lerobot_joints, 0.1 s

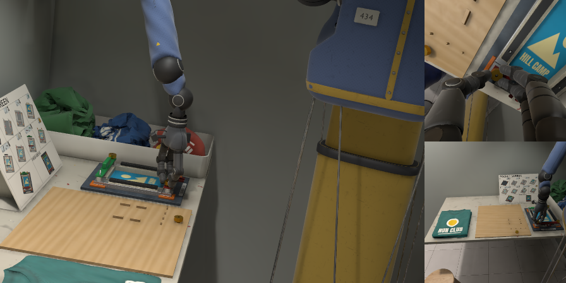R joints 35 96 -103 129 -27 -31 -125, 188 -553 72, 0 0 -100, -67 -74 0, 13, tips 0 -19 177, 15 17 178, -15 17 178. Torso joints 945. Camera 2032 233 803, -90 -33 -28, -38 92 15
{"j1.pos": 35.3, "j2.pos": 96.2, "j3.pos": -102.7, "j4.pos": 129.3, "j5.pos": -26.7, "j6.pos": -31.2, "j7.pos": -124.9, "grip.pos": 9, "thumb_x.pos": 0.0, "thumb_y.pos": -18.8, "thumb_z.pos": 176.6, "index_x.pos": 15.2, "index_y.pos": 17.4, "index_z.pos": 177.8, "middle_x.pos": -15.2, "middle_y.pos": 16.7, "middle_z.pos": 177.7, "t1.pos": 945.4}

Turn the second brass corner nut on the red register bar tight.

{"j1.pos": 38.0, "j2.pos": 96.3, "j3.pos": -105.0, "j4.pos": 129.1, "j5.pos": -27.1, "j6.pos": -30.8, "j7.pos": -100.6, "grip.pos": 0, "thumb_x.pos": 0.0, "thumb_y.pos": -6.0, "thumb_z.pos": 171.7, "index_x.pos": 15.2, "index_y.pos": 8.7, "index_z.pos": 174.9, "middle_x.pos": -15.2, "middle_y.pos": 9.1, "middle_z.pos": 175.0, "t1.pos": 946.0}
